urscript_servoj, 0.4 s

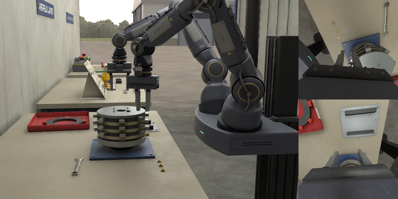R joints 9 26 4 90 -24 64 -85, 490 -298 1041, 0 0 -100, -100 0 0, 62. L joints -13 29 14 107 -30 58 -66, 411 83 1023, 0 0 -100, 94 -35 0, 24. Torso joints 571. Base. Camera 516 1374 1289, -10 -98 -18, -100 10 0
servoj([0.1491, 0.4559, 0.0713, 1.5664, -0.4194, 1.1227, -1.4775]) # right
rq_move(111) # right
servoj([-0.2277, 0.5050, 0.2421, 1.8644, -0.5215, 1.0086, -1.1442]) # left
rq_move(199) # left
set_torso([0.571])
set_base([0.000, 0.000, 0.0000])

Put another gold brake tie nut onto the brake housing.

servoj([0.1485, 0.4567, 0.0711, 1.5655, -0.4202, 1.1227, -1.4768]) # right
servoj([-0.1441, 0.3042, 0.0861, 2.0799, -0.4750, 0.9023, -0.7732]) # left
set_base([0.000, 0.000, 0.0002])
